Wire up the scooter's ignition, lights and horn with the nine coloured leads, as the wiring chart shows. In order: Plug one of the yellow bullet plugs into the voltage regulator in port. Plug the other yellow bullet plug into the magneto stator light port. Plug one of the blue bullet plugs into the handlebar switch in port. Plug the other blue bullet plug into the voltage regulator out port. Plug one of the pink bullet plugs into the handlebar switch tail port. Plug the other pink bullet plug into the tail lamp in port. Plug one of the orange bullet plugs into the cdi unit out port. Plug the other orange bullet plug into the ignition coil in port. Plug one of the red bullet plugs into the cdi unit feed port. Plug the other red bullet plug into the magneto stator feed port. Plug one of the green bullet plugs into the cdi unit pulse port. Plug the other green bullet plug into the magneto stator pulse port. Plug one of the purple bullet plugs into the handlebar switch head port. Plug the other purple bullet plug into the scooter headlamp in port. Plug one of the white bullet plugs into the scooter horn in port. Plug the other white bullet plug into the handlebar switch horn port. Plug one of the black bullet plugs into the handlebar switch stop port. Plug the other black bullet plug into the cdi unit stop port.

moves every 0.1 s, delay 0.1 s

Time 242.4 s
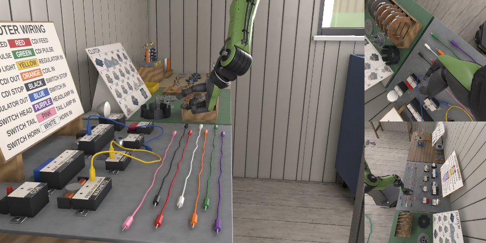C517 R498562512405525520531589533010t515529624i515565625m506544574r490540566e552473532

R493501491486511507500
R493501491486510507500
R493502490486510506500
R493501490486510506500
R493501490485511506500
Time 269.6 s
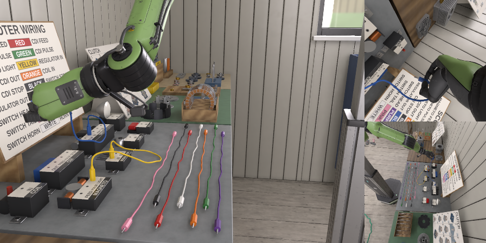C517 R430543412434525571434524429001t519535606i519557608m507545563r490543557e497471443

hold
hold
hold
B500500500
hold
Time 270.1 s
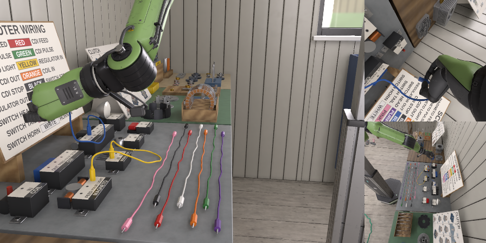C517 R430543412434525571434524429001t519535606i519557608m507545563r490543557e497471443

hold
hold
hold
R500501500
R500506500e500506500
R500514500e500515500
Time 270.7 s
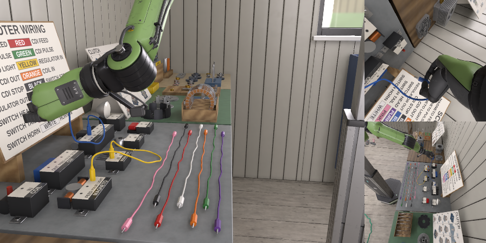C517 R430543412434525571434525429001t519535606i519557608m507545563r490543557e497471443

R500522499e501522501
R500526499e501526502
R500526499e501525502
R501522499e500522500
R501515500e499516498
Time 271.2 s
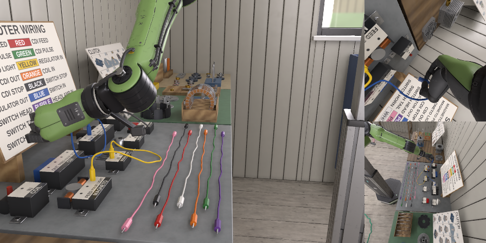C517 R430554412434526571434525429001t519535606i519557608m507545563r490543557e497482444

hold
R500500500
hold
hold
hold
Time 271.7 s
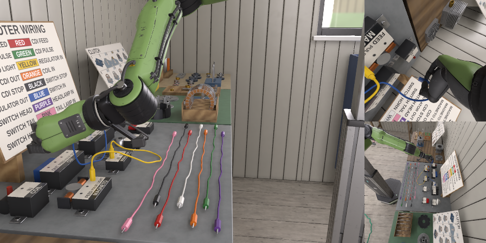C517 R430558412434525571434524429001t519535606i519557608m507545563r490543557e497486443

R502496507503503502500
R505492515506506505500
R510489521508508507500
R513486526510510508500
R515486529511512508500t499505498i501495497
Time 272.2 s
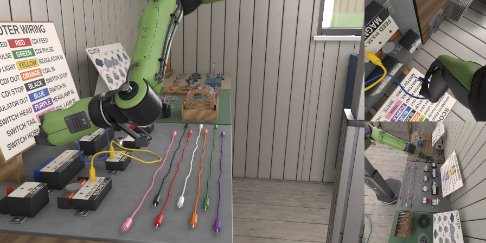C517 R433554419439514578426525438001t519535606i519557608m507545563r490543557e497485443

R517486532511513508500t499506498i501494497r500500499
R519487535510513509500t500507497i501493496
R521489537509512510500t500508496i501492495
R522493541506512511500t500509496i501491495
R522498543503511511500t501510495i502490495
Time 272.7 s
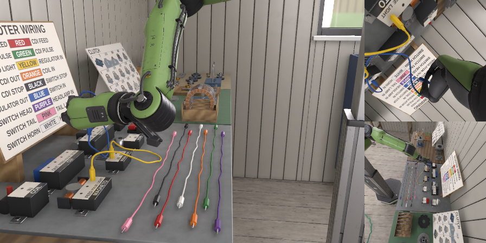C517 R444546437458491590411521460000t518536606i518557608m507545563r490543556e498486446

R521506542497509511500
R518514537490506510500t501508496i502491495
R514518528486503509500t500507496i501492495
R509519519484501507500t500504498i501495497m500501499
R506520511483500506500
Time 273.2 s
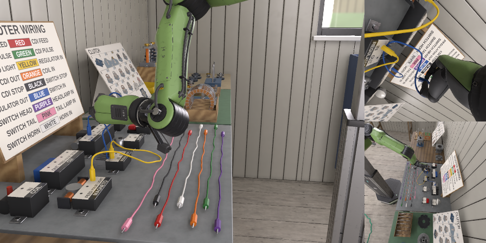C517 R453553457470498595405499470000t518536606i518557608m507545563r490543556e502488452

R504520507483499505500m500500501
R503519505483499504500
R502519503483499503500
R501520502484500500500
R500522502486500497500
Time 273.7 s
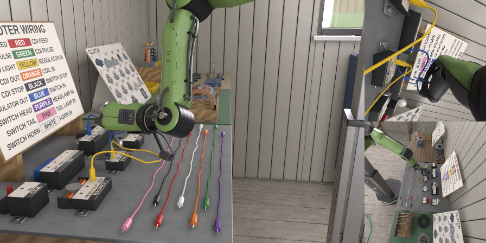C517 R455564460468526591406483471001t518535606i519557608m507545564r490543556e504489456

R499522502489500495500
R498521502493501495500r500500501
R498517501496503496500
R499512500498504497500
R501507499
